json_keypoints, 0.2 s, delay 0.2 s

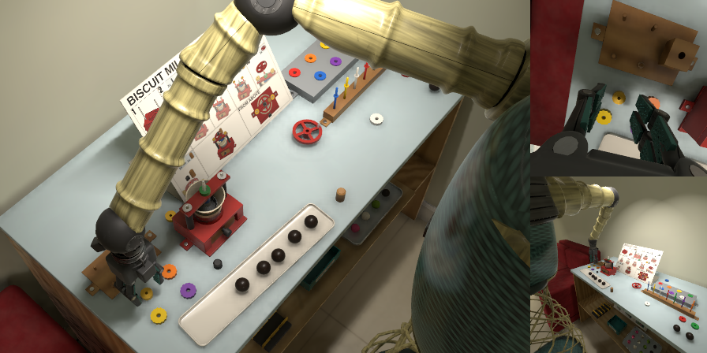R 675 254 860, 0 0 -100, -8 -100 0, 52. Base. Camera 146 552 2062, 33 -46 -83, -81 -58 0
{"arm": {"points": [675.4, 254.2, 979.9, 678.1, 290.2, 860.0, 672.7, 218.7, 859.8]}, "base": [0.0, 0.0, 0.000]}

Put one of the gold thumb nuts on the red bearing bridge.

{"arm": {"points": [674.0, 252.6, 960.8, 675.9, 281.5, 840.9, 671.6, 224.1, 840.8]}}
